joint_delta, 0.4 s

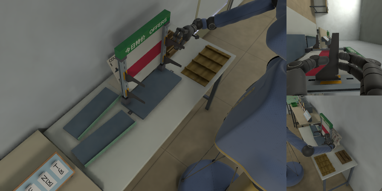R joints 80 68 -115 97 22 61 80, 708 -276 325, 1 100 2, 9 -2 100, 24, tips 0 -26 159, 15 19 161, -15 22 160. Torso joints 839. Base. Camera 87 741 1399, 38 -43 -81, -76 -65 -1

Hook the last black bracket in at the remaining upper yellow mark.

R497499501498501501499516t500491500i500512500m500510500 B500500500
